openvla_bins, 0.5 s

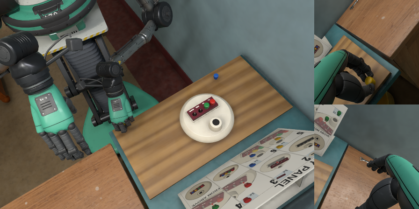R -187 61 592, 13 46 88, 38 80 -48, 96, tips 15 -12 123, 21 106 124, 4 106 125, -13 107 122, -28 104 102. L -129 72 918, 12 47 88, -17 -86 48, 10, tips 15 -36 124, 24 -61 125, 6 -60 125, -10 -40 63, -21 -39 57. Base. Camera 863, -13 -46 -88

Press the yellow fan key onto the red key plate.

128 128 128 128 128 128 255 128 128 128 128 128 128 128 128 128 128 128 128 128 128 128 158 98 80 127 120 113 0 128 126 127 128 130 127 128 129 127 128 128 125 128 127 125 128 128 128
